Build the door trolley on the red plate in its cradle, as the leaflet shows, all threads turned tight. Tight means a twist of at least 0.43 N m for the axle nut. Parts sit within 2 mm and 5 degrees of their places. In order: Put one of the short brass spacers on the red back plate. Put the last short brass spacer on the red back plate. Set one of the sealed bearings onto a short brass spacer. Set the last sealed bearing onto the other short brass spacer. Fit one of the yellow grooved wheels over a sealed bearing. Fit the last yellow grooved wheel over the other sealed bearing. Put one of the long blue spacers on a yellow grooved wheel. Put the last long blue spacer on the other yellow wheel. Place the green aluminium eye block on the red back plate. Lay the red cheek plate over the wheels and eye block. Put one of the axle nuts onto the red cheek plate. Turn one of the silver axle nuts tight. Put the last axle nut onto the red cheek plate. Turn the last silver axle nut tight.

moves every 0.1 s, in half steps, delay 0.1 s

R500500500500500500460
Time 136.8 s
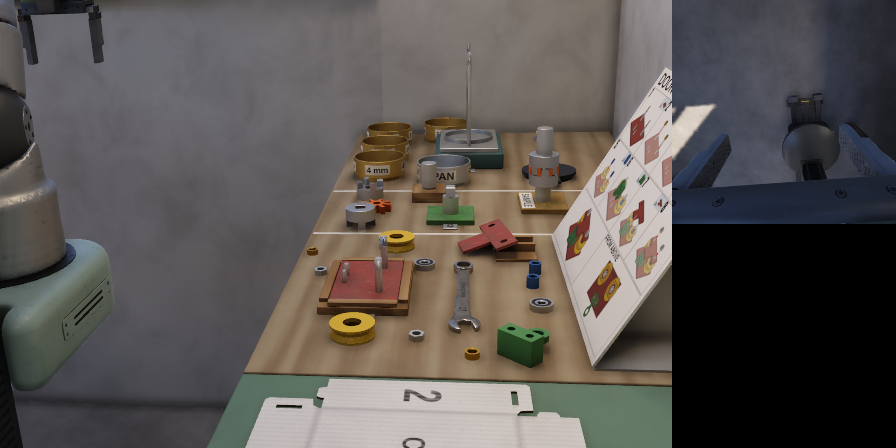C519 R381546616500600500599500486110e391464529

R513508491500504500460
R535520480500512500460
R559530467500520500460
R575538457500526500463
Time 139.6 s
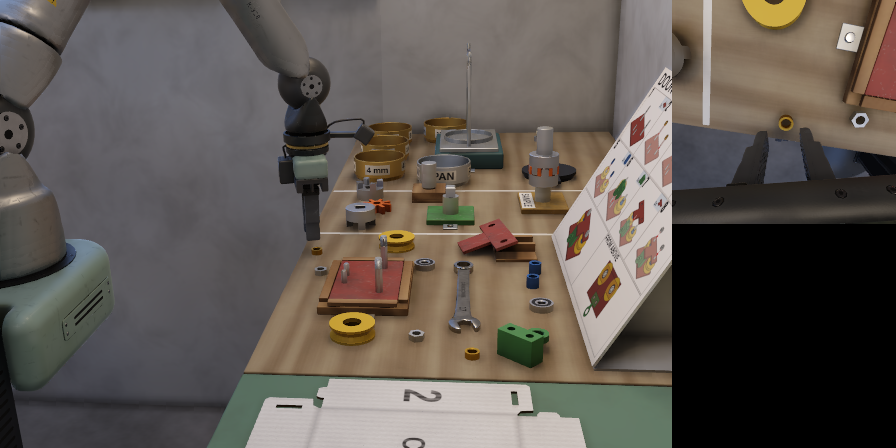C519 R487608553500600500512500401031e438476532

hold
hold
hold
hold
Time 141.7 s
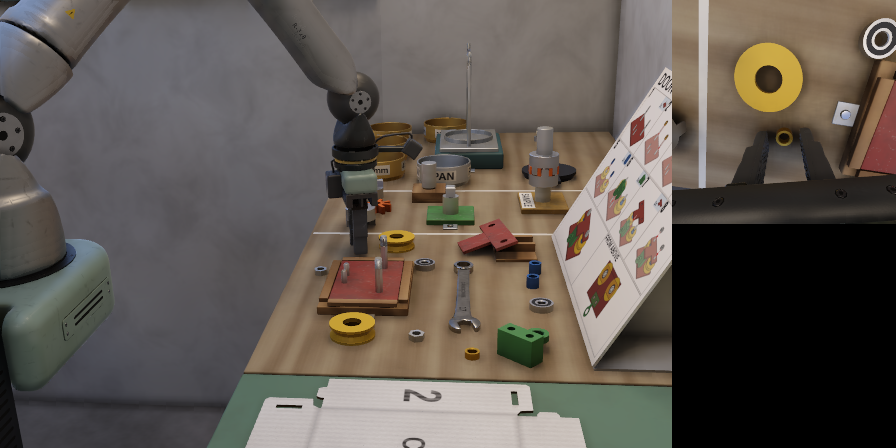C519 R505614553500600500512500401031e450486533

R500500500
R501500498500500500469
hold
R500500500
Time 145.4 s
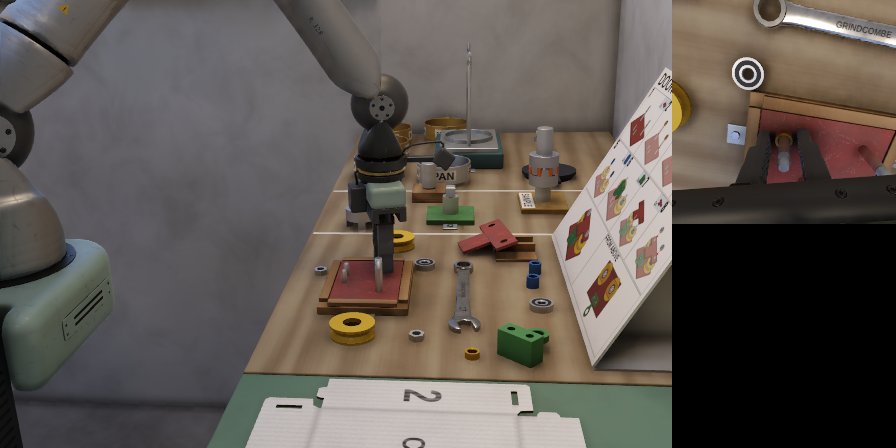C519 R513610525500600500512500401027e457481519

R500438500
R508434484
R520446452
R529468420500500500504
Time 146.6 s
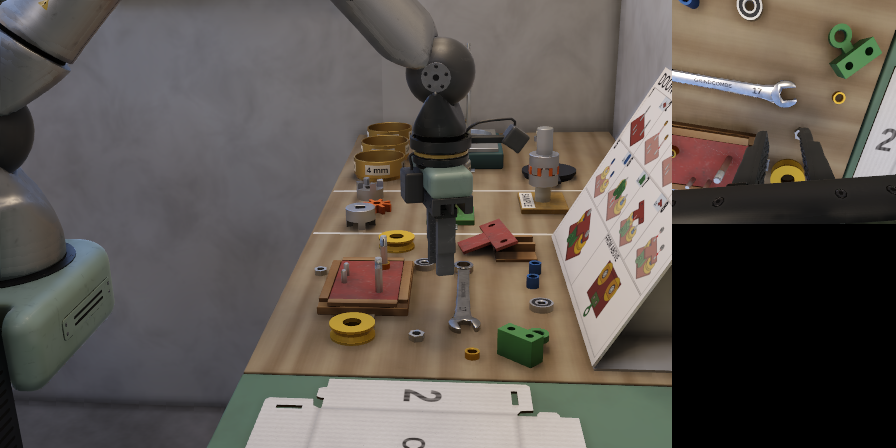C519 R529595481500600500512500401031e463477496

R526550430
R517560457
R506550483
R499530497
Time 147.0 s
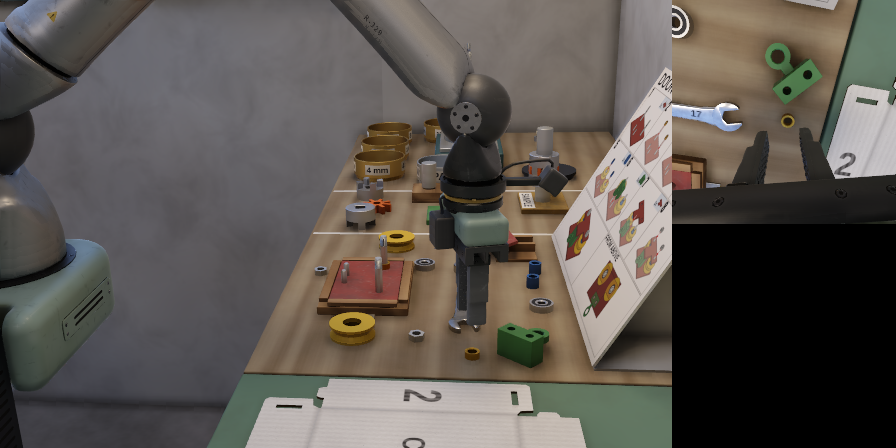C519 R535604465500600500512500401031e472485487

R500512500
hold
hold
R500514500
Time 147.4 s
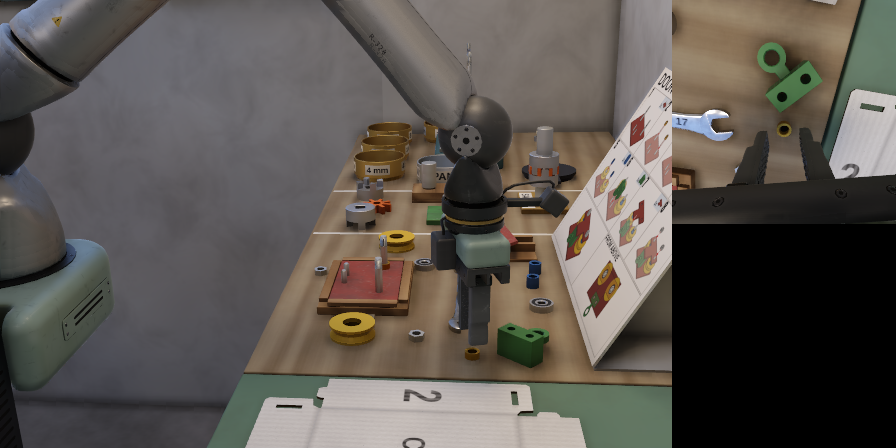C519 R535608464500600500512500401031e473487487

R500530500
R500532500
R499524502
R500512500
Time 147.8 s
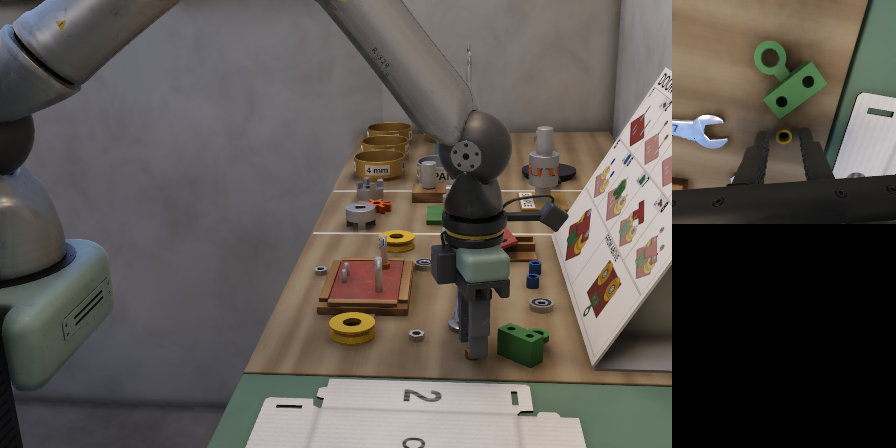C519 R535613464500600500512500401031e475490487

R500504500
hold
R500500500500500500469
hold
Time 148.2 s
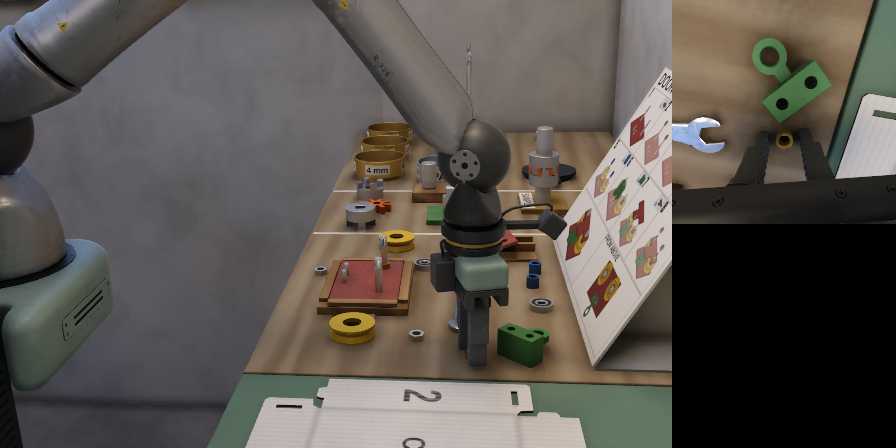C519 R535615465500600500512500401031e476491486

hold
hold
R500496500
R500474500
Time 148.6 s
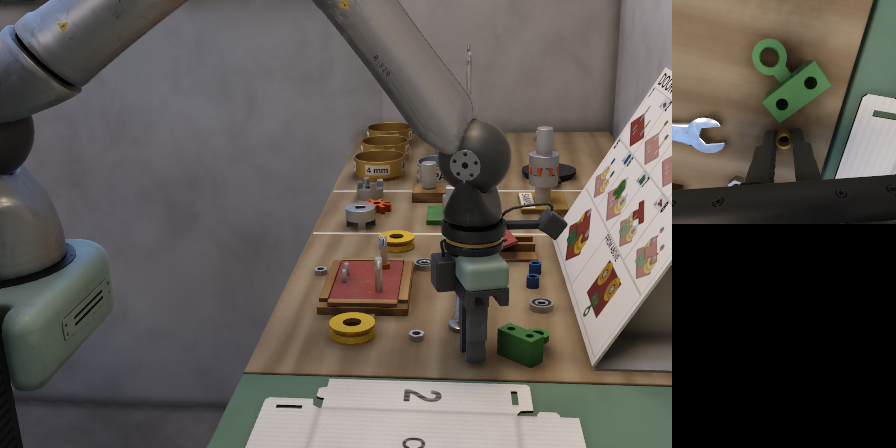C519 R535614464500600500512500401016e476491486

R499448502e478472513
R496422507
R490412515
R474428538499500502500
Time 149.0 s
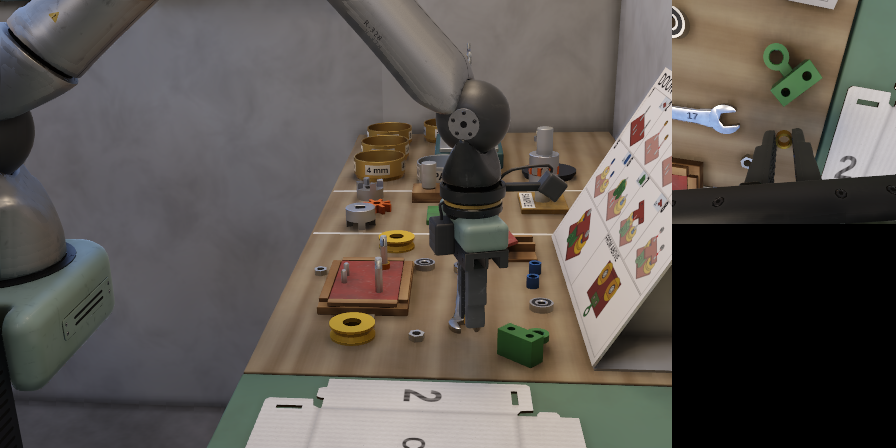C519 R535601466501600500512500401016e471485488

R459456564
R451482580
R446496585
R447504588
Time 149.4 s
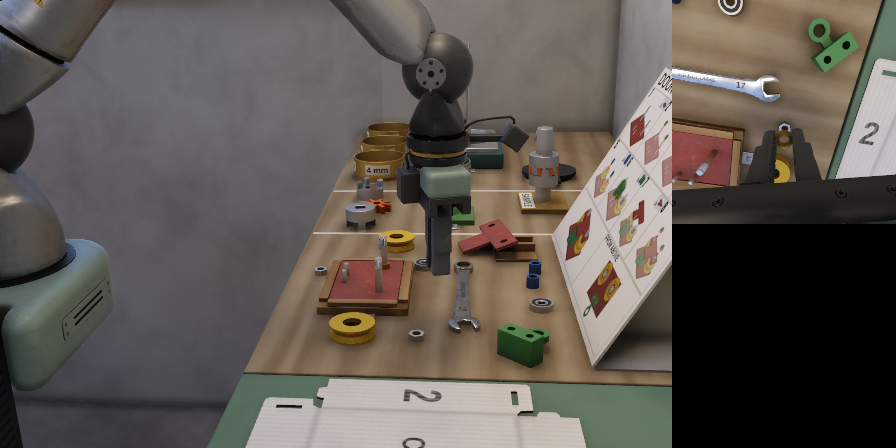C519 R525593480500600500512500401016e461475495

R448504586
R450504578
R456502570
R468502551
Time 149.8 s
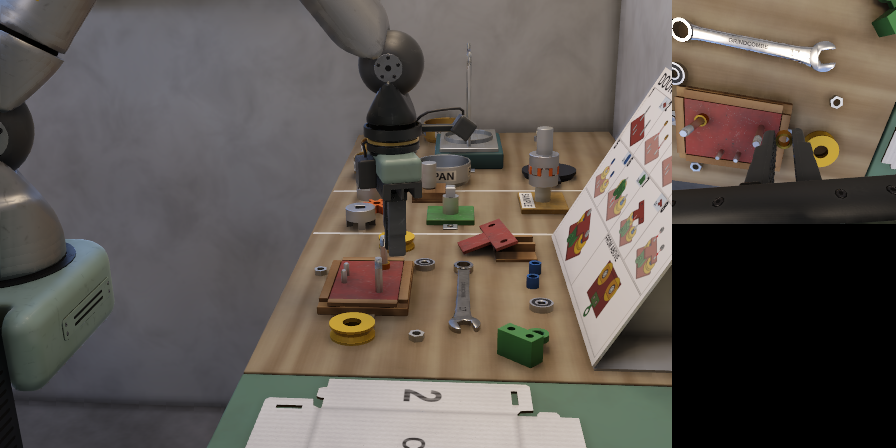C519 R514594498500600500512500401016e452471503

R479502532
R490500515
hold
hold
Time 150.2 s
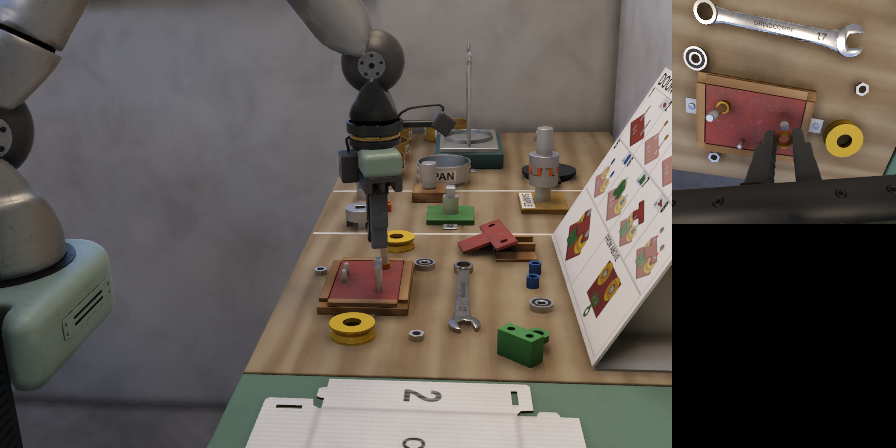C519 R510594504500600500512500401016e449469507

hold
R500512500
R500526500
R501534498
R500538500
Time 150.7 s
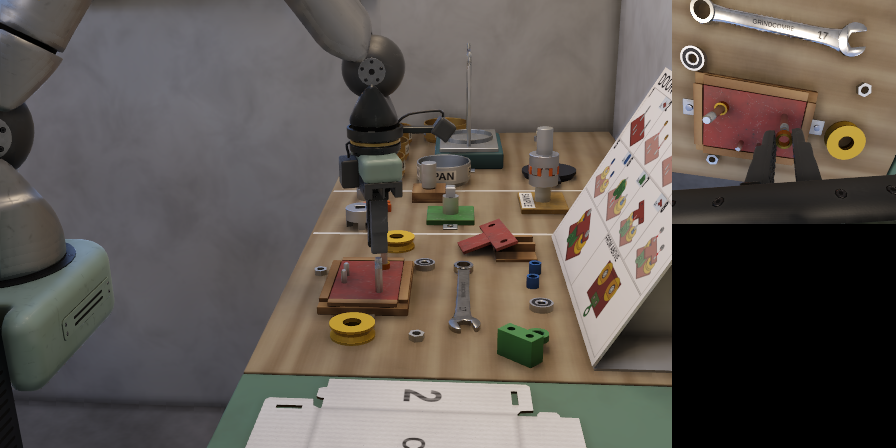C519 R510597504499600500512500401016e450470507

R500548500
R502552501
R500544500
R500530500
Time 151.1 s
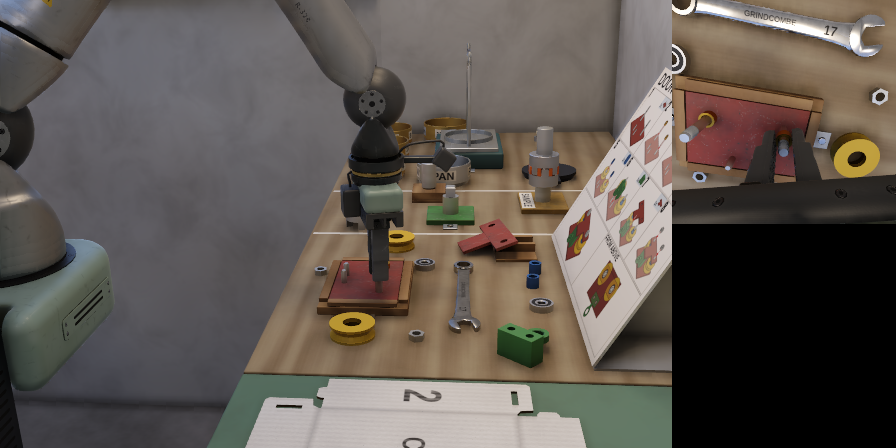C519 R510607504499600500512500401016e457476508

R500514500
hold
hold
R500502500500500500511
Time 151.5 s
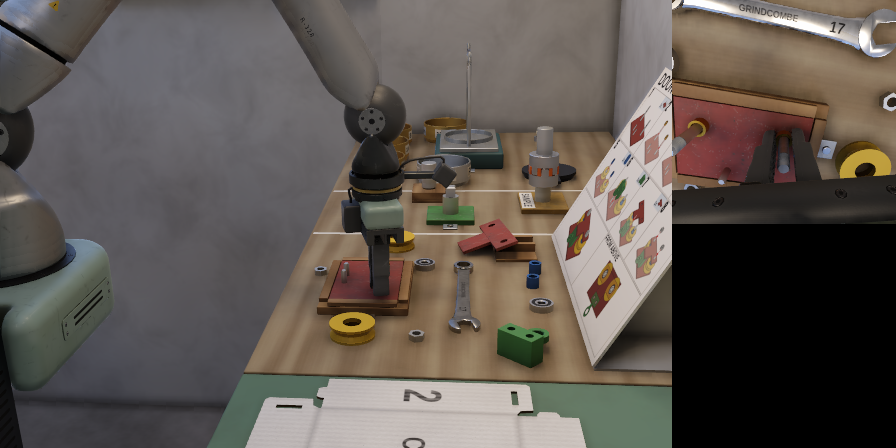C519 R510610504500600500512500401016e459478508

hold
hold
hold
R500492500
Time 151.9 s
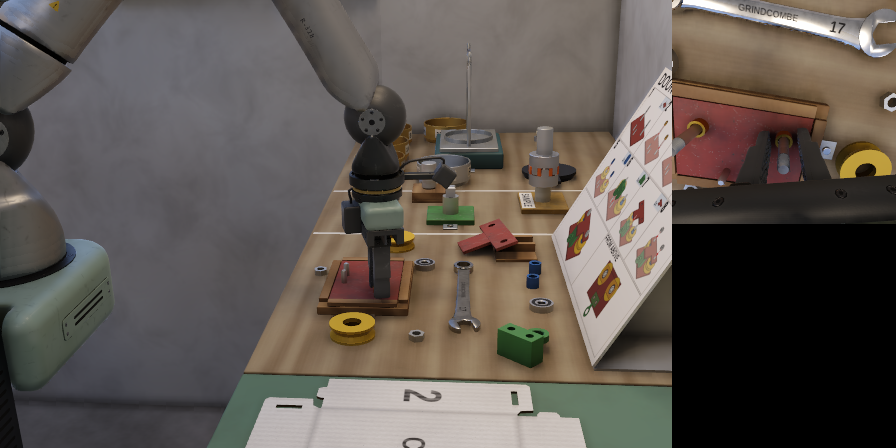C519 R510611504500600500512500401027e459478508

R500476500
R499456502
R500438500
R515434496
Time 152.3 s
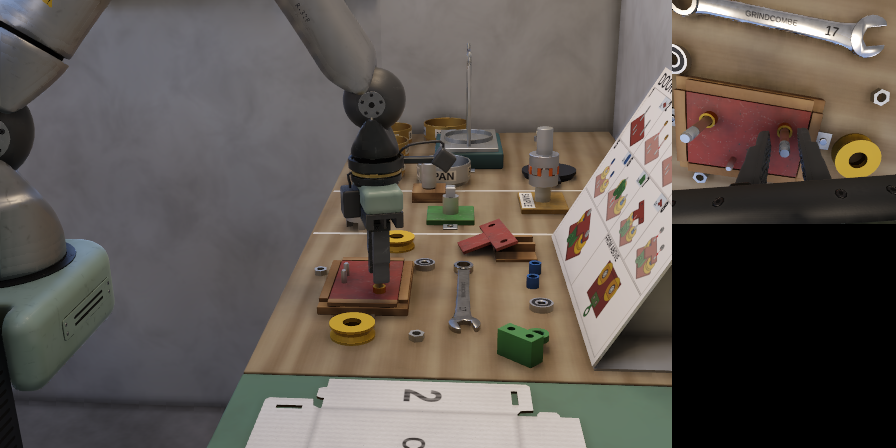C519 R510604504500600500512500401027e456475508

R541446494
R566468489500500500517
R584490484
R593502484
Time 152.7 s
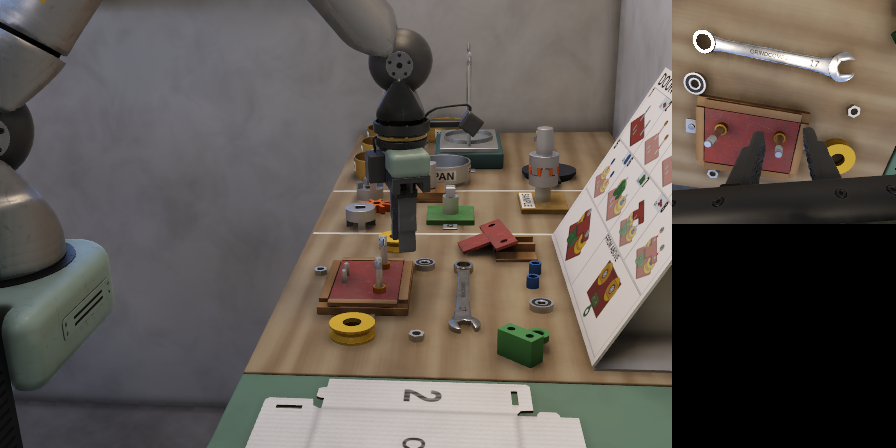C519 R521594502500600500512500401044e454472506

R596506483
R596504483
R595504485
R592510486
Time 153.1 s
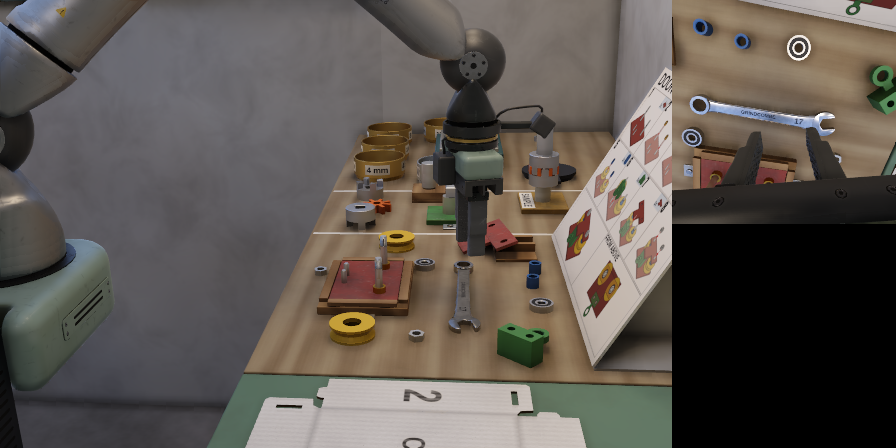C519 R542595499499600500512500401044e466483505

R590516485
R576530487
R552550490
R527554496
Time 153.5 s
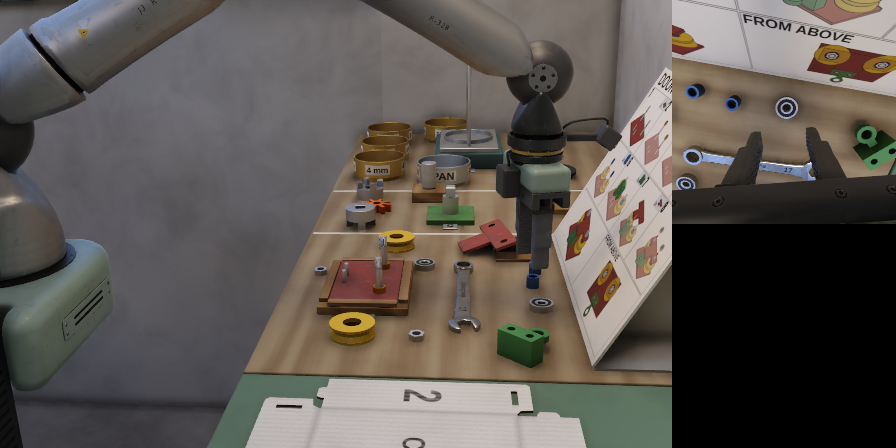C519 R560600496499600500512500401044e478498502

R510542498
R502522501
R500508500
hold
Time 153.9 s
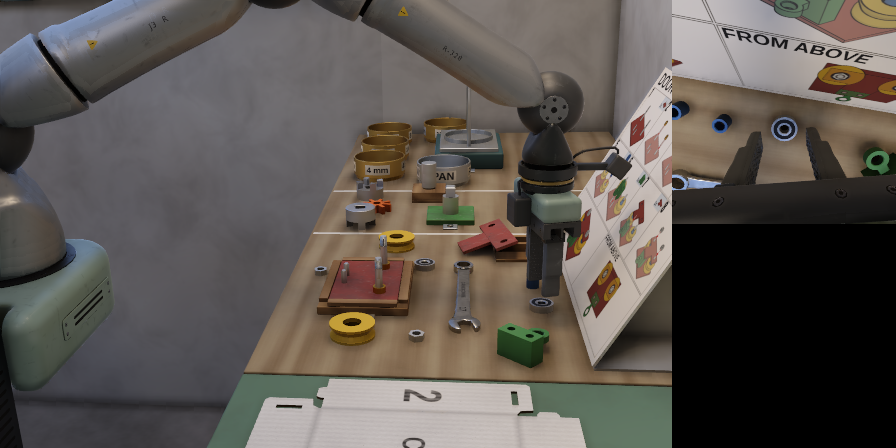C519 R562608495500600500512500401044e483506501

hold
hold
R499516502
R499532502
R500534500
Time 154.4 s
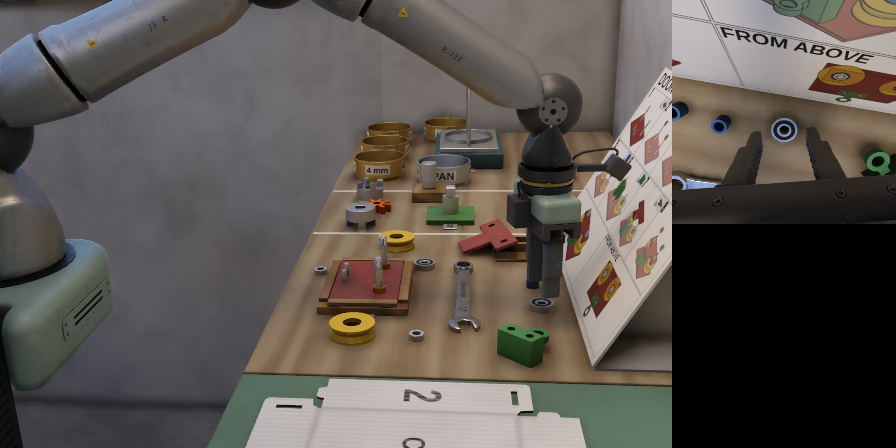C519 R562609495500600500512500401044e483506501

R501524498
R501512498
R500506500
hold
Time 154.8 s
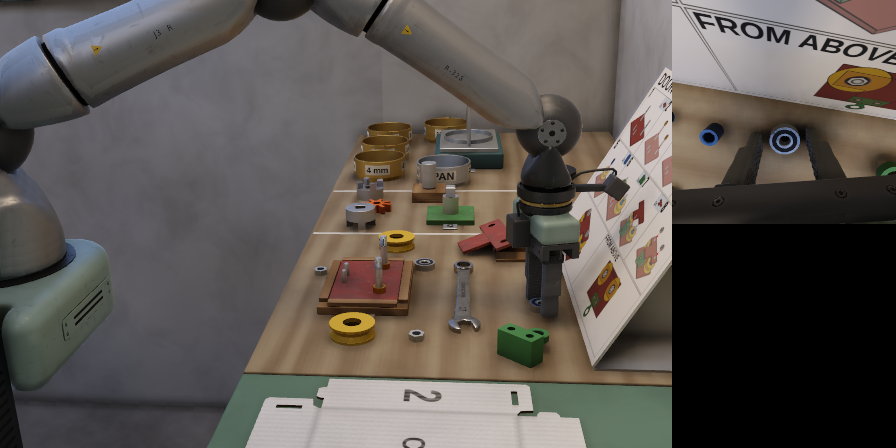C519 R562614495500600500512500401044e484509501

R498500499500500500460
R498500499500500500460
R500500500500500500468
hold
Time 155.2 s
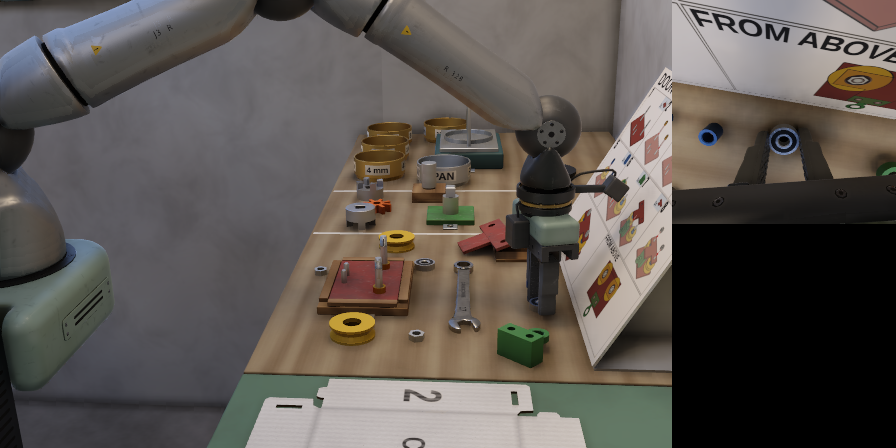C519 R562614495500600500512500401029e484509501

R500484500
R500456500
R495428502
R486408502
